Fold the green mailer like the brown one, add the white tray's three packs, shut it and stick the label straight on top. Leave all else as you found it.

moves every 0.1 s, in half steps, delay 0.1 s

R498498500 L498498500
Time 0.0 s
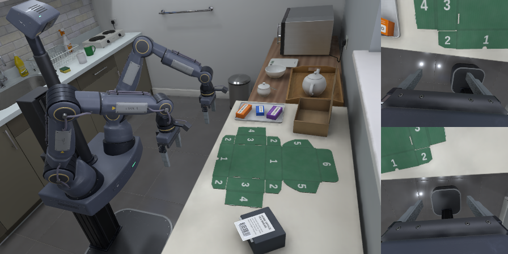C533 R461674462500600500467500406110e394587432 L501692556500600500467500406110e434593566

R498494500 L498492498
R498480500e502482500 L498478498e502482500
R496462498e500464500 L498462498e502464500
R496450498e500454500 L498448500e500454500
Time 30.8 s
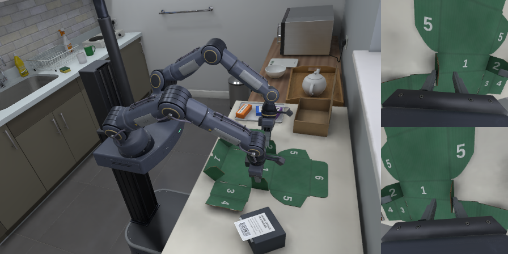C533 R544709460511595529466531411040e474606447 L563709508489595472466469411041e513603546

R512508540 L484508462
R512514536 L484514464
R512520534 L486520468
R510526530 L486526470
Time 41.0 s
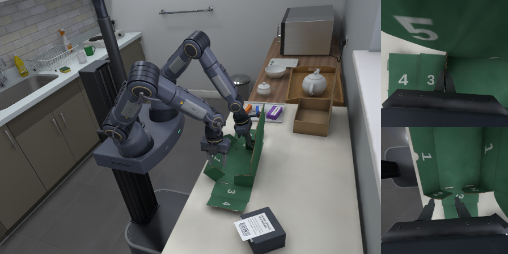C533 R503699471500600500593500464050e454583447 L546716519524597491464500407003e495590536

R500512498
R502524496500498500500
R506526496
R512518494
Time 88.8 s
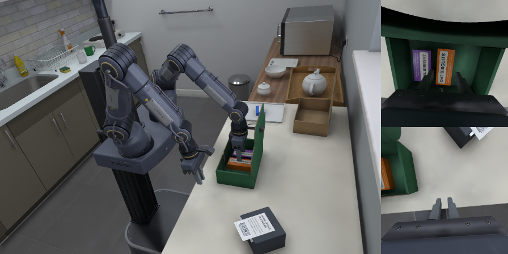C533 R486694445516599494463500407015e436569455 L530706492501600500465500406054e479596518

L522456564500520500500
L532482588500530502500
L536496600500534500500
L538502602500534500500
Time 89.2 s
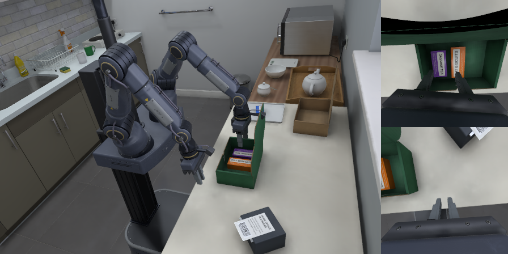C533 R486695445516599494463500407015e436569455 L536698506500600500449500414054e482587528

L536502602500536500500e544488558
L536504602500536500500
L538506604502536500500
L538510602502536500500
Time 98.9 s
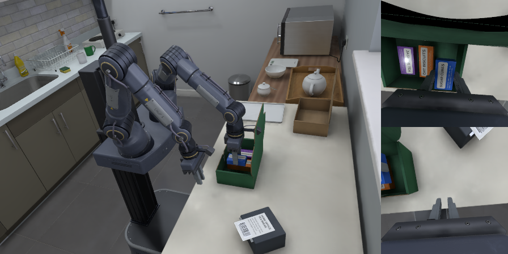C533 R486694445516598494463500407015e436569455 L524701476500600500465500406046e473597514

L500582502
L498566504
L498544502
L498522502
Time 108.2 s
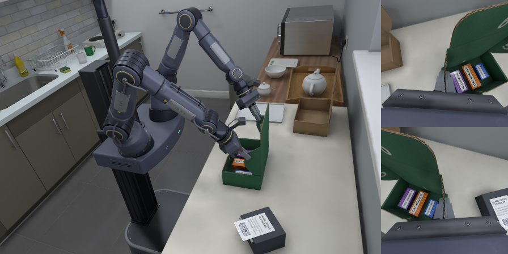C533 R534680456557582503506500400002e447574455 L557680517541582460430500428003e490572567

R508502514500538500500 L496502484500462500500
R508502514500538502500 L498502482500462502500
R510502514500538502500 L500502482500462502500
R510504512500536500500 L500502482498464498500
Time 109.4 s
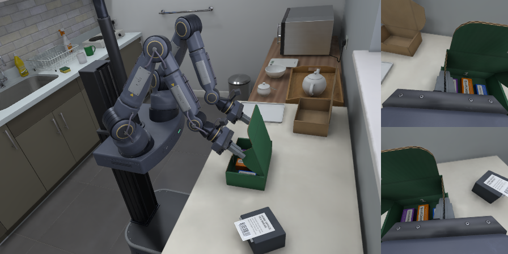C533 R530685463575559469461502408002e462579502 L549685515577558475470499405002e490577552

R476532508486500464500 L476534508488500466500
R478534508486500464500 L478536508486500464500e550608424
R480532506486500464500 L480536506488502466500e556618444
R486522506492500476500 L486524504492500478500e542584474
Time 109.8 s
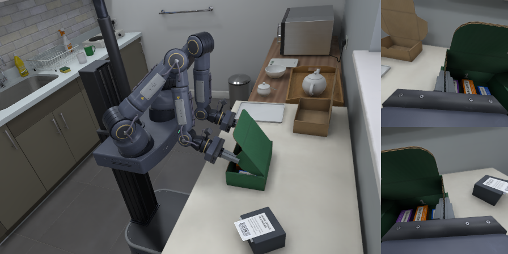C533 R525692465587533464461503408002e476599513 L544691516590533470469497405002e501595537

L492512502496500492500
hold
hold
L500502500
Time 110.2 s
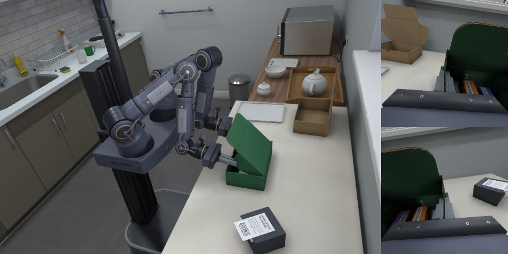C533 R523695466590522463461504408002e480610516 L542694517592522469469496405002e506606533

hold
hold
R502498500
hold
R500500500
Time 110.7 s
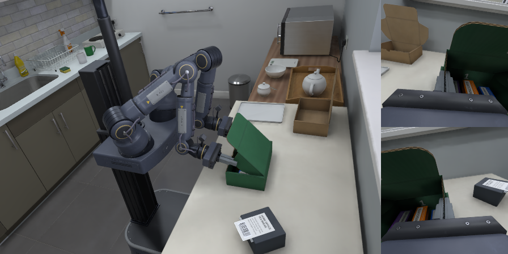C533 R523694466590522463461504408002e480610516 L543694517592522469469496405002e506606533

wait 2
L500502500500500502540
L500502500500500502540
L500502500500500502540
L500500500502500502540
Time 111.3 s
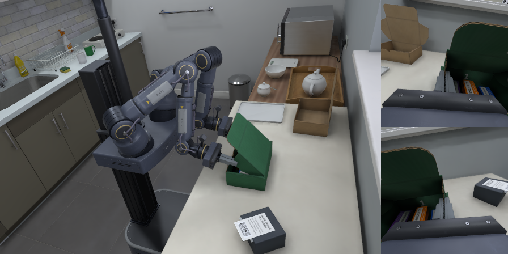C533 R523695466590522463461504408002e481610516 L543694517592522469469496405004e506606533

L500498500500500500539
L498498500
hold
hold
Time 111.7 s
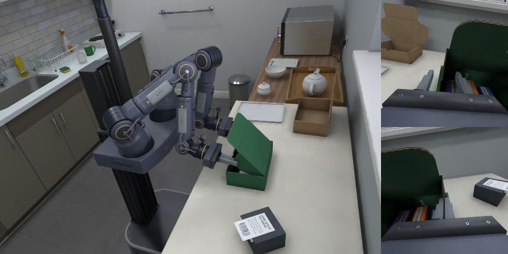C533 R524695466590523463461504408002e480609516 L543695517592522469469496405058e506606533

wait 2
L490496502
L476492508e502500504
L462490512506506500500e504498506
L456490512516516498500e502496506
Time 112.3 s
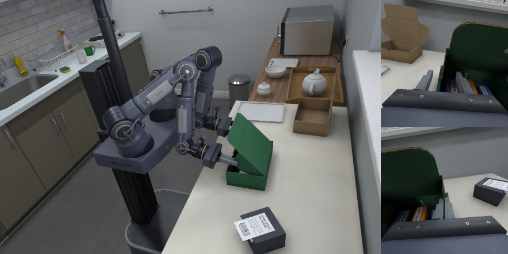C533 R524695466590523463461504408002e480609516 L541694518592522469469496405058e506606533

L458486508522524496500e496486506
L462476506524528496500e484470508
L464464506524528496500
L466456504524528496500
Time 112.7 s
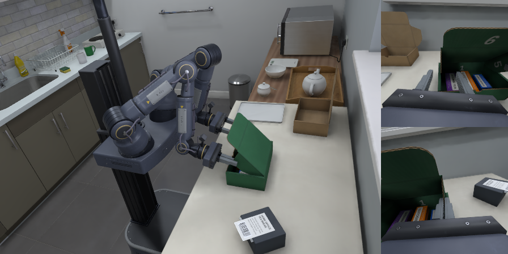C533 R524695466590523463461504408002e480609516 L532691520587526458455510411058e505602535

L470452502526528496500
L474448498526526496500
L476448494524526496500
L478450490524528498500
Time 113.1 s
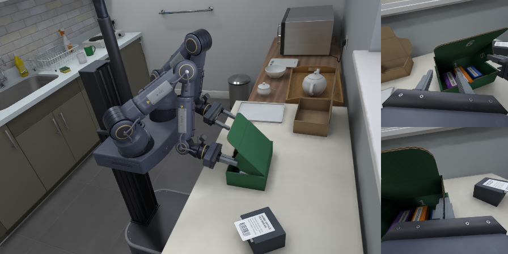C533 R524695466590523463461504408002e480609516 L526681520578532447439526426058e495586541

L482450486526528498500
L486450480526528496500
R498498500500500500500 L488450474524528496500
L490450472524526498500
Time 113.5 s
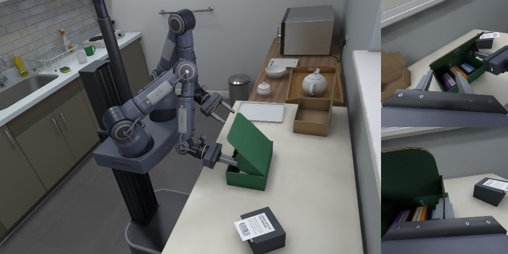C533 R524695466590523463461504408002e480609516 L522671517567541439426540446058e480569559

L492452472526526498500
L494456472526528496500
L498464470524528498500
L504470466526528498500
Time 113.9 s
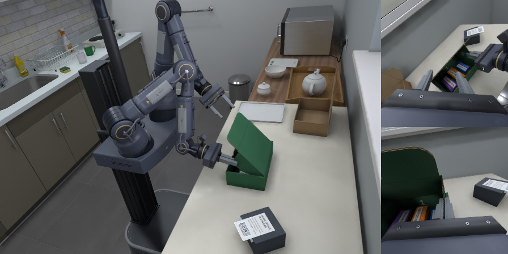C533 R524695466590523463461503408002e480609516 L521661511556551435419550469058e467561578

L508478464526526498500
L514484460526528496500
L520494460524528496500
L528500460524526496500
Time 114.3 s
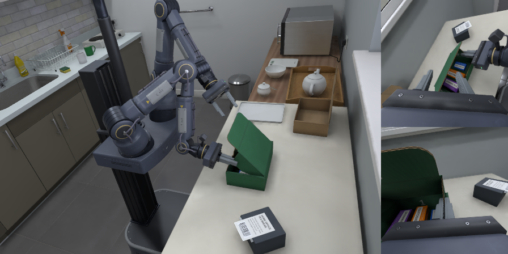C533 R524695466590523463461503408002e480609516 L523656503544562435417555496058e467561584

L530502460524524496500
L530502456524526496500
L522512464520524498500
L512534478
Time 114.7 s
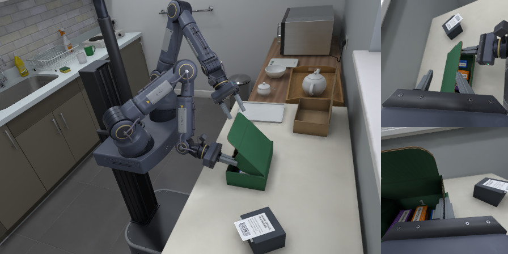C533 R524695466590523463461503408002e480609516 L530656495534572440420556522058e481566586

L496550494502504500500
L482548504
L476540508
R498498500 L476546508
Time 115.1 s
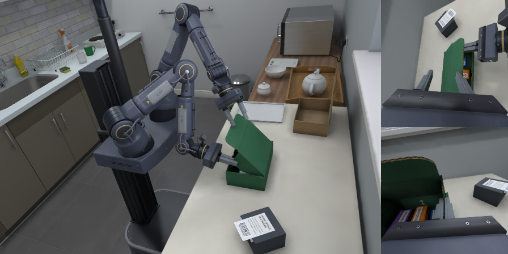C533 R524695466590522463461503408002e480610516 L531664493530575441422555530057e487569581

L482550506
L492550502
L500548500
L508546498
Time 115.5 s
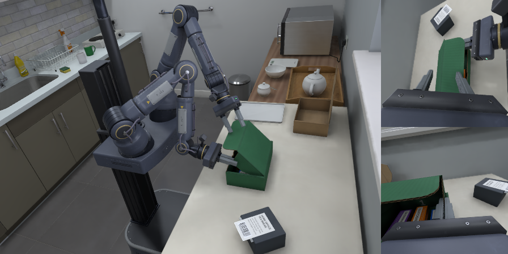C533 R524695466590522463461503408002e481610516 L528674493530575441422555529057e486569572

L510538496
L506522498
L494500502
L484472508
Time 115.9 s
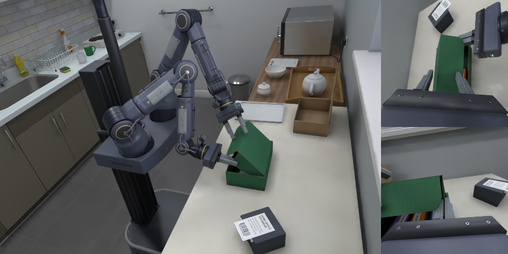C533 R524695466590522463461504408002e481610516 L531681492530575441422555529057e489572565

L480460508
L486470506
hold
hold
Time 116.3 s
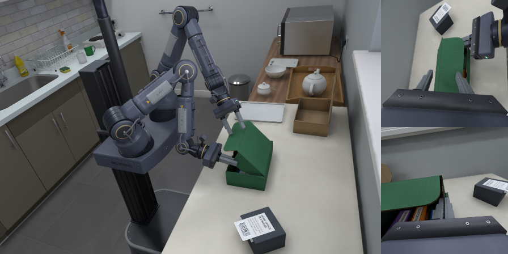C533 R523695466590523463461503408002e480609516 L528675494530575441422555529058e486569570

R498500500500500498512
hold
R498498500
hold
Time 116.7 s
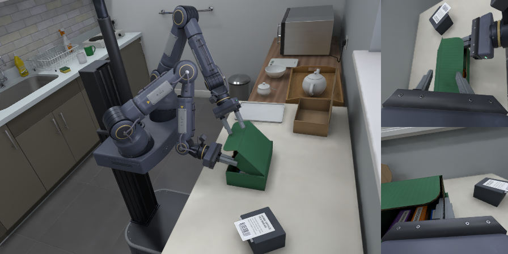C533 R524695466590522463462504408002e480610516 L528675494530575441422555530058e486569571

hold
hold
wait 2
R496500500
R480494508
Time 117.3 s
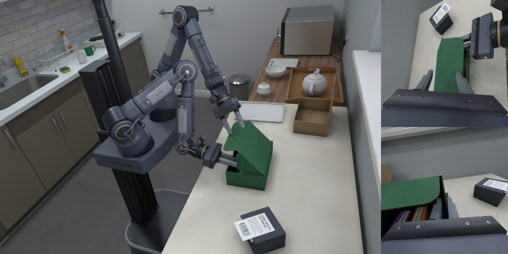C533 R524695466590522463461504408014e480610516 L528675494530575441422555529058e486569571

R458490514
R452494502
R458506480500500502500
R480518468500494506500
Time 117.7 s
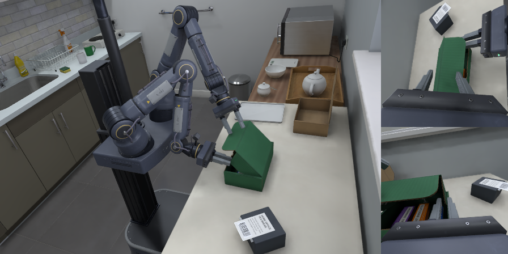C533 R516694467590522463462504408014e480610518 L528675494530575441422555529058e486569571

R502522472502486512500
R516524480502480516500 L498500500
R522524488502476520500
R522524494502476520500
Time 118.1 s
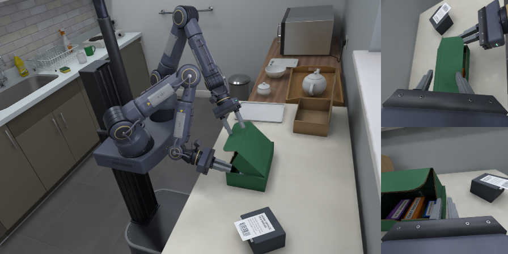C533 R517699462591531473472501404014e484613512 L528675494530575441422555529058e486569570

R520522494502478520500
R512524496502484514500
R504526498e510522494
R498520500 L494514502
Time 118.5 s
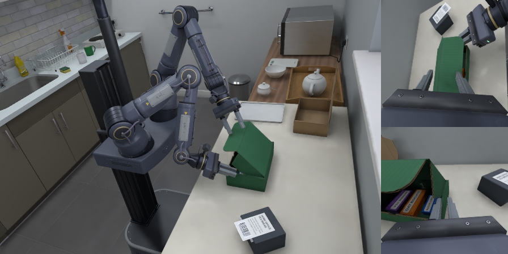C533 R521704460590542487485500401014e485612506 L528675494530575441422555529058e486569570

L490534502
R496512500 L494546502
L502546498
L508546496
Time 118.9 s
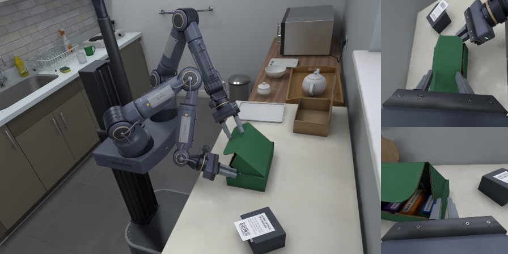C533 R521704460590540487485501401014e486615506 L527682494530575441422555529057e486570564

L512546494
L514540494
L512540496
L512538496
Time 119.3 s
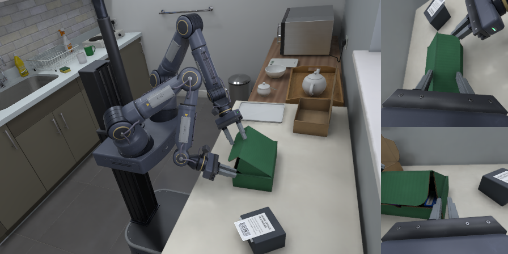C533 R521704461591540487485501401014e486615506 L529690493530575441422555529058e490575556

L512530494
L504530498
L498528500
L494524500504500508500
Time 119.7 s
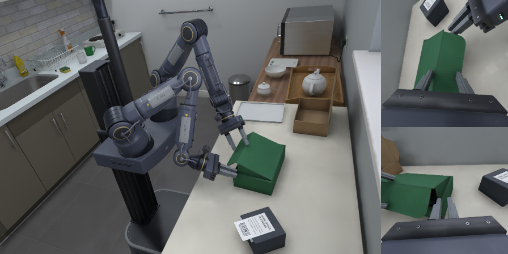C533 R521704460591540487485501401014e486615506 L531697493530575441422555530058e494580550

L492520502506500516500
L494510502504498512500
L496504500502498506500
hold
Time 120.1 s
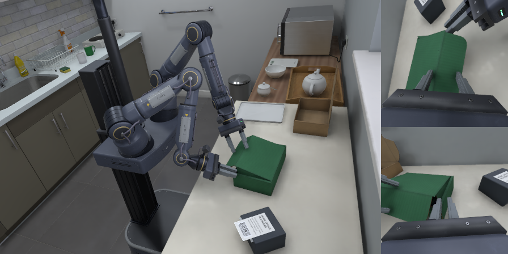C533 R521704460591540487485501401014e486615506 L530701493525579444418548531058e499583553

hold
L490502500506502514516
L486504502510502526500
L496500506512498532500e584560624
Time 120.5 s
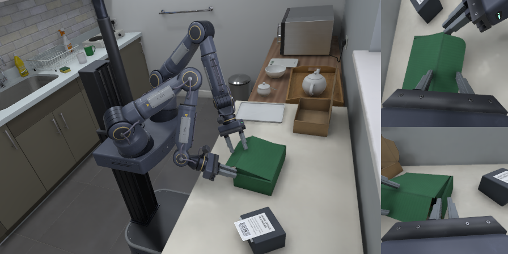C533 R521704460591540487485501401014e486615506 L529701493519582446415541533058e502584557

L498496504512498534500
L496500504512500536500
L494506502514502536500
L492512502512500534500
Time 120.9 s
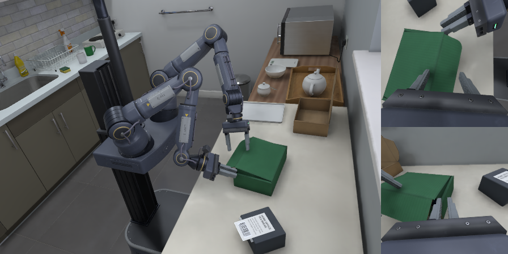C533 R521704460590540487485501401014e486615506 L528702494498589454408516535074e517597578

L492516500510500530500
L494520500508500522500
L496520498506500514500
L496520498502500508500
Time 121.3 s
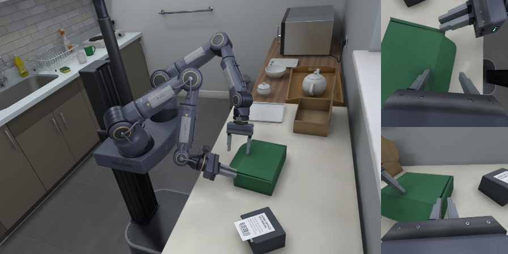C533 R521704460590541487485501401014e486615506 L528704494481590460406496535074e523608581

L496526498
hold
L496526500
hold
